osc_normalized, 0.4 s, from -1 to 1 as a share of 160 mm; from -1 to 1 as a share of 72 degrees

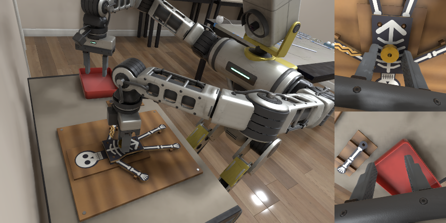R 468 -306 112, 0 0 -100, 76 -65 0, 45. L 510 -38 38, 0 0 -100, 32 95 0, 38. Base. Camera 746 327 483, -58 -56 -59, -77 61 18

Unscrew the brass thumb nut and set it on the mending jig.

[0.000, 0.000, 0.000, 0.000, 0.000, 0.000, 0.19, 0.000, 0.000, 0.000, 0.000, 0.000, -0.005, 1.00, 0.000, 0.000, 0.000]
